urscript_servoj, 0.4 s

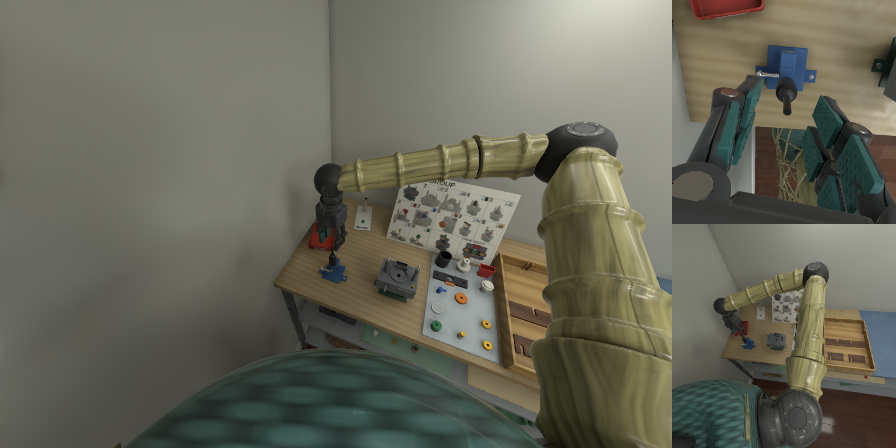R joints 102 26 73 115 -86 -75 118, 607 40 1090, 1 0 -100, -52 -85 0, 46. Torso joints 806. Base. Head 3 46. Camera 130 3 1656, 69 3 -72, 5 -100 0
servoj([1.7726, 0.4612, 1.2809, 2.0123, -1.4959, -1.3161, 2.0658])
rq_move(149)
set_torso([0.806])
set_base([0.000, 0.000, 0.0000])
set_head([0.0494, 0.8021])

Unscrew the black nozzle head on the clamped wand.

servoj([1.6934, 0.4482, 1.2211, 2.0104, -1.5993, -1.2590, 2.1456])
